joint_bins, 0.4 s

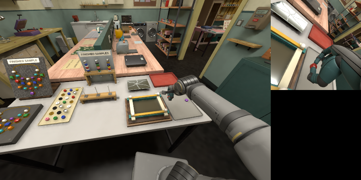R joints -50 -24 -38 118 -29 46 24, 445 17 116, 0 0 -100, 100 -1 0, 5, tips 15 26 90, 16 50 92, 5 37 53. Torso joints 407. Base. Head 8 42. Camera 39 168 528, 73 10 -68, 14 -99 0

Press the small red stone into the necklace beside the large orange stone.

128 128 128 128 128 128 128 0 128 128 128 128 128 128 128 128 128 128 132 190 152 128 128
